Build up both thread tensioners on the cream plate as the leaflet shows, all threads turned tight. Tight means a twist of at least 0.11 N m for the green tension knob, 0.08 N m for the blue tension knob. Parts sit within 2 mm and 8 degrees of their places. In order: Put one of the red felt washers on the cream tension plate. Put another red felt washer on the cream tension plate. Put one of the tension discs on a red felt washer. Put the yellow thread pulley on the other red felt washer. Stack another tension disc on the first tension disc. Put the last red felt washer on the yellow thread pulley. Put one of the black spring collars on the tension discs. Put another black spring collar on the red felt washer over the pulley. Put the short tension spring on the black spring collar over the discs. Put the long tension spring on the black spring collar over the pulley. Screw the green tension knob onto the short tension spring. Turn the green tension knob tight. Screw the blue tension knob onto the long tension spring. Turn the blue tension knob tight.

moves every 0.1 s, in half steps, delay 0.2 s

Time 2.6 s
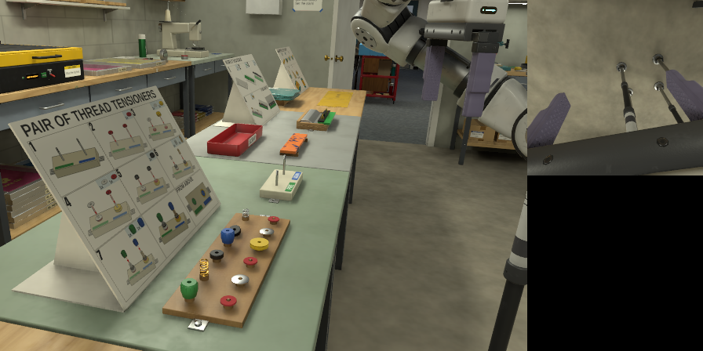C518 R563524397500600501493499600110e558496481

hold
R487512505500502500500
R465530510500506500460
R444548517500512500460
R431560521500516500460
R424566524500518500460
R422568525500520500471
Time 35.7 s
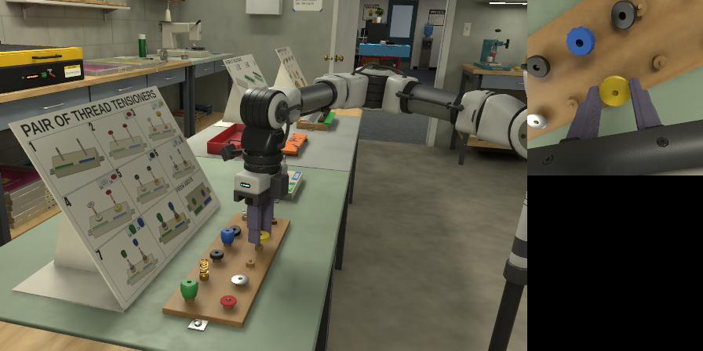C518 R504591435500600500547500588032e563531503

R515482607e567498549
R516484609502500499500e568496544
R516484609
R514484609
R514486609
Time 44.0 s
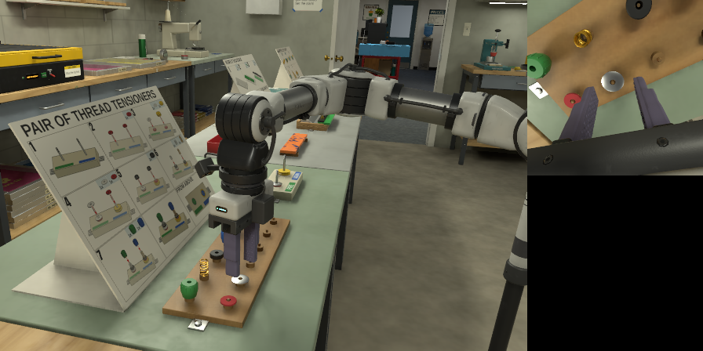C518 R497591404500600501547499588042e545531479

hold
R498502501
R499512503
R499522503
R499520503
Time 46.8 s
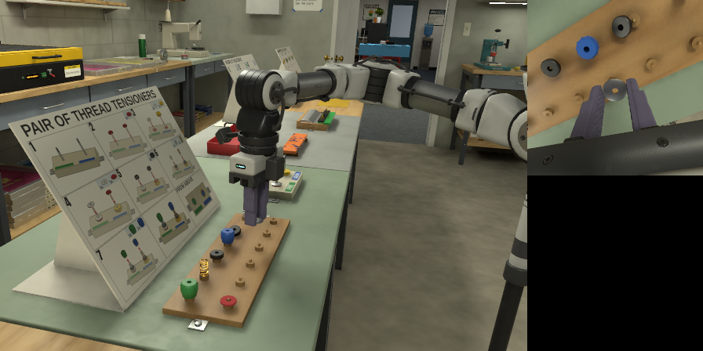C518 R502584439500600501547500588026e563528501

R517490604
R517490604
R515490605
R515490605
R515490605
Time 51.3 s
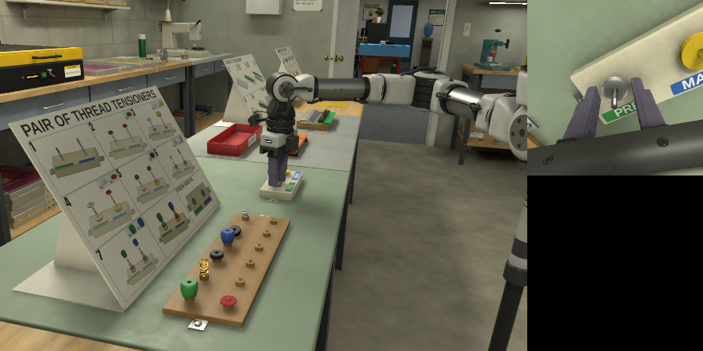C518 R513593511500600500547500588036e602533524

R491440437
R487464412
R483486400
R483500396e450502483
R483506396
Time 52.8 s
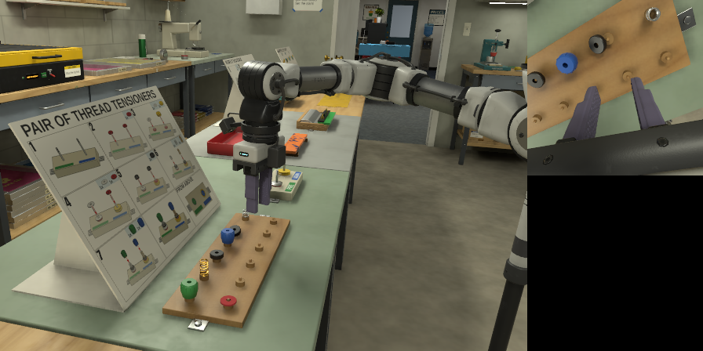C518 R502582442500600501547499588036e566526505

R483508396
R483508396
R483508396
R483510396
R484514404
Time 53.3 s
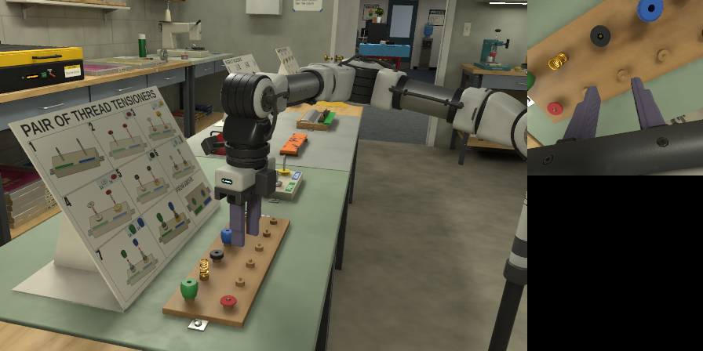C518 R497585414500600501547499588036e550526486

R486518416498500501500
R491524444
R495528472
R497518491
hold
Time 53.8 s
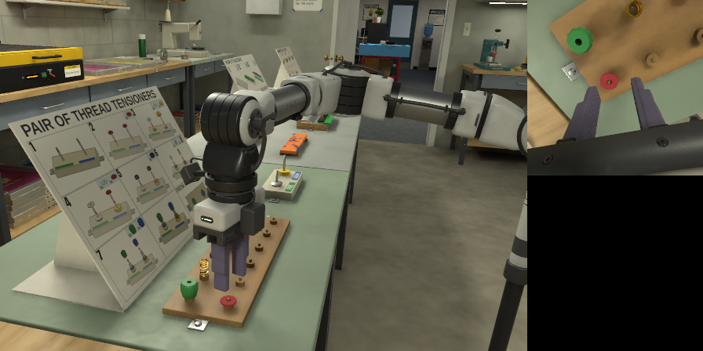C518 R493589391501600501547499588036e540529467

hold
R500500500
R500504500
R500514500
R501524502
R499520503
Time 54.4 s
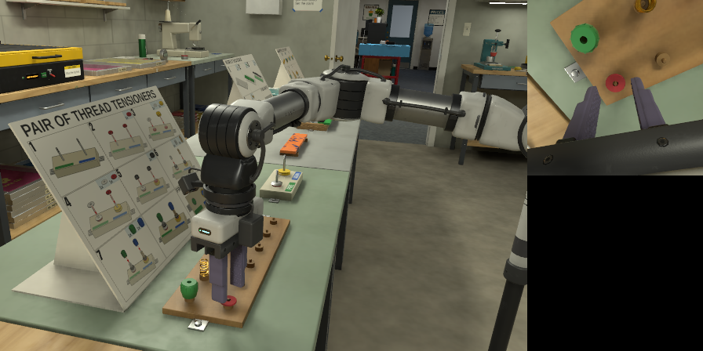C518 R493592389500600501547500588036e540530466

R498510501
R500504500
hold
R500500500
R500498500500500500479
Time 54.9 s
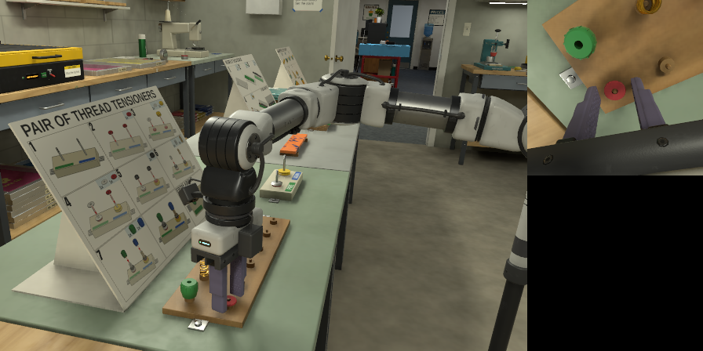C518 R493596390500600501547499588036e540532466

hold
hold
hold
hold
hold
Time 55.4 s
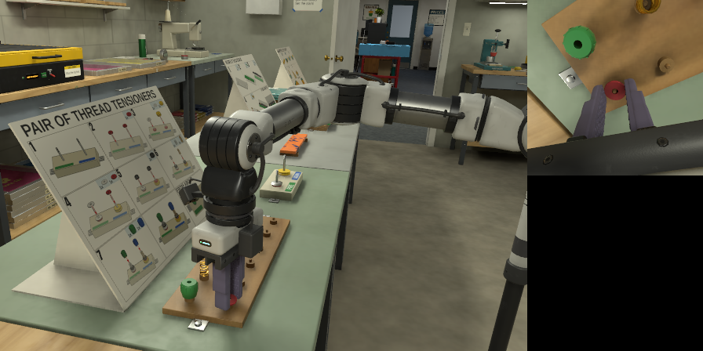C518 R493596390500600501547499588022e540532466

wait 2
R500492500
R501480502
R505462520
R508452542e514484533
R511460570
R517474593
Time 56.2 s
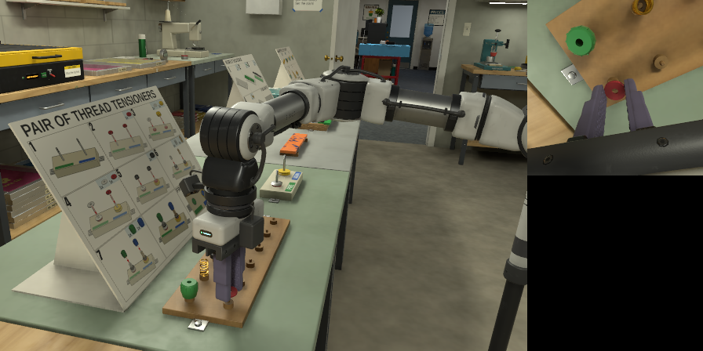C518 R493591391500600501547500588022e540530468

R519484605
R519488605
R517492606
R517492606
R519492605
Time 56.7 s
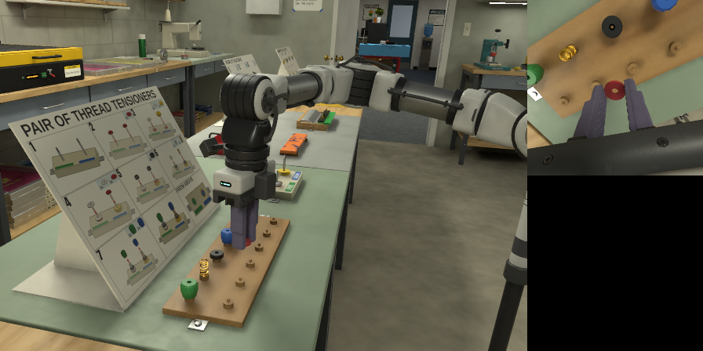C518 R498584416500600500547500588022e551527488

R519490605502500499500
R518490608
R518492608
R519492605
R519490605
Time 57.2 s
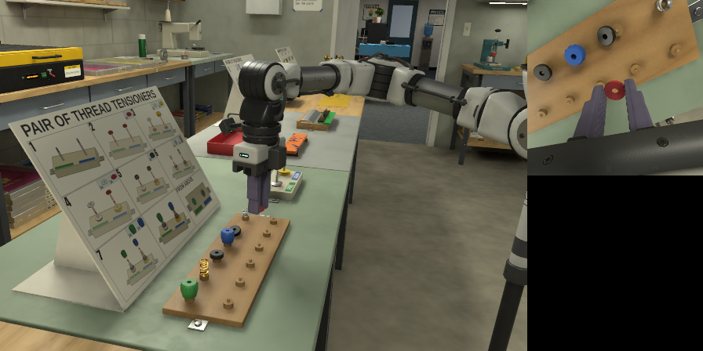C518 R503581445500600500547500588022e568526506

R517490606
R517492606
R519492605
R519490605
R517490606
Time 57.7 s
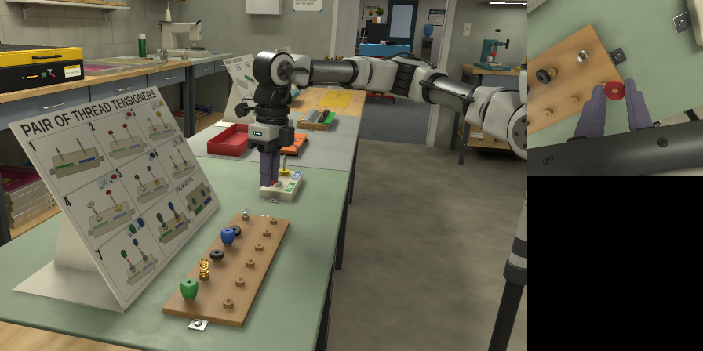C518 R508579474500600500547500588022e586526518

R517490606
R517490606501500502500
R519490605
R519492605
R517494606
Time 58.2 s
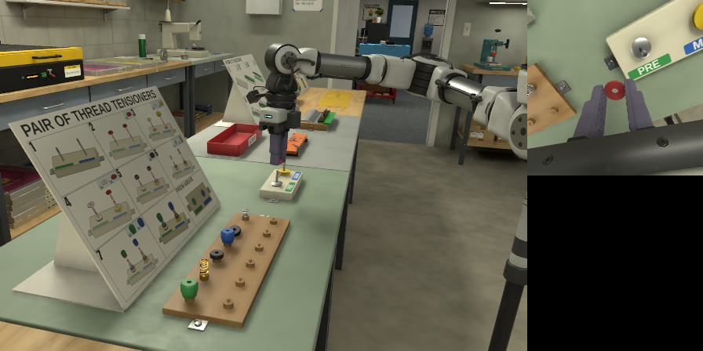C518 R513576503500600500547500588022e600526523

R517500600
R515508588
R509520556
R504530524
R500522506
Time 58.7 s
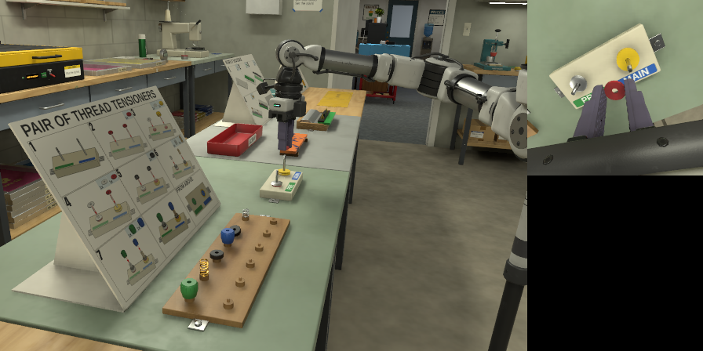C518 R518576530500600500547500588022e607527525

hold
hold
hold
R500502500
R502504499
R502508499
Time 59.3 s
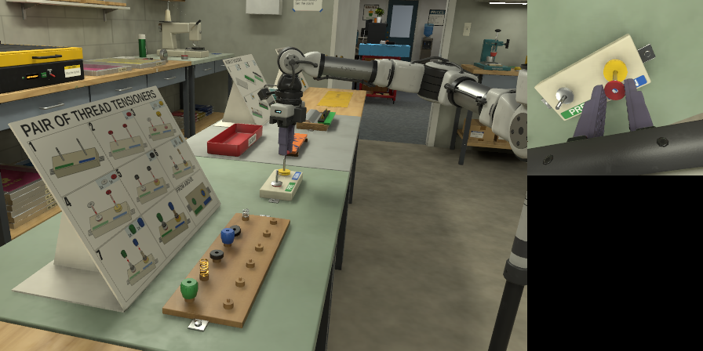C518 R519580533500600500547500588022e608529525

R500510500
R498510501
R500500500
hold
hold
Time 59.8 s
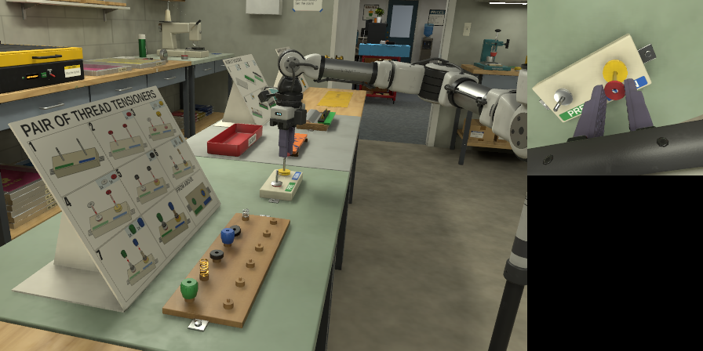C518 R519581533500600500547500588022e608530526

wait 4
R498498501
hold
R498500501
R498504501
R500506500
R500508500
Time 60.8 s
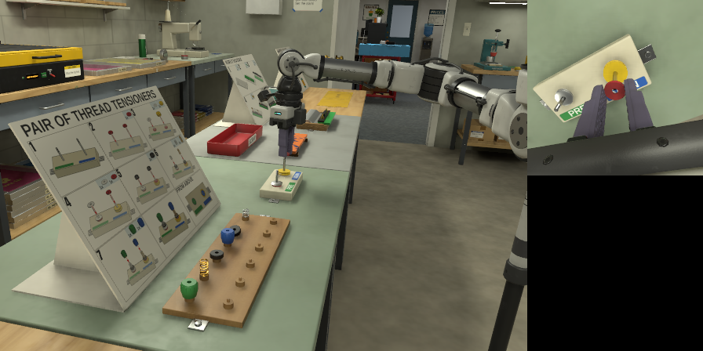C518 R519581533500600500547500588022e608530525

R500510500
R500512500
R500510500
R500510500
R500510500
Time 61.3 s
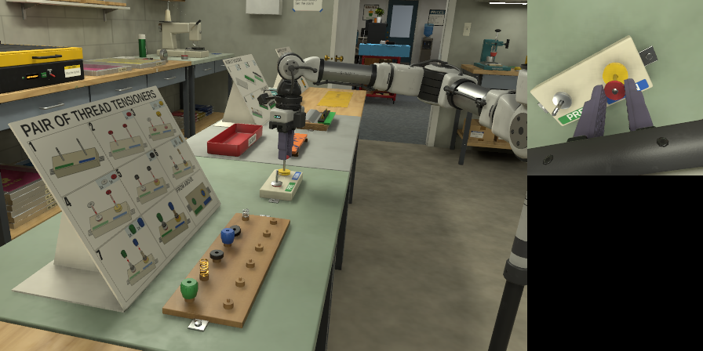C518 R518584533500600500547500588022e608531526

R500510500
R500510500
R500512500
R500512500
R500510500
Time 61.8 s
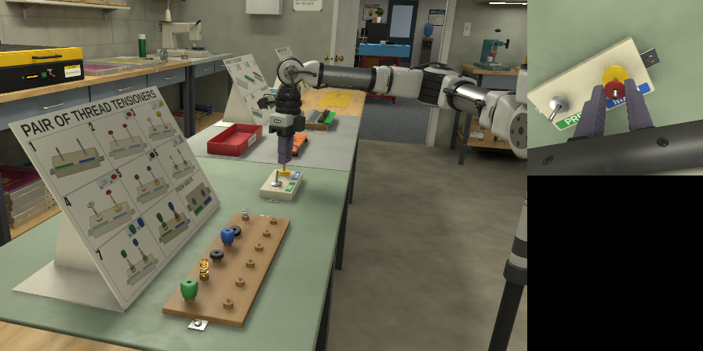C518 R518586533500600500547500588022e608532526

R500510500
R500510500
R500510500
R500510500
R500510500
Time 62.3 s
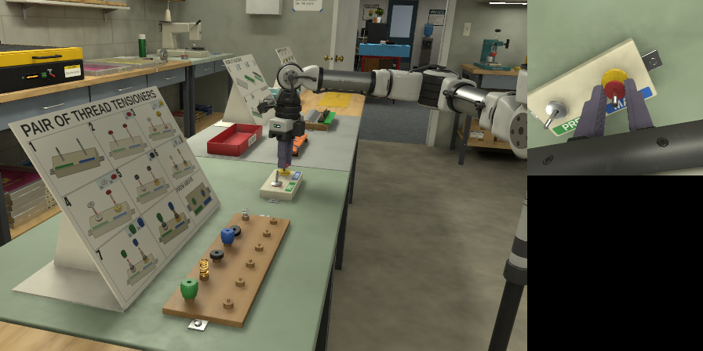C518 R518589533500600500547500588022e608534526

R501510502500500500510
hold
R500502500
hold
hold
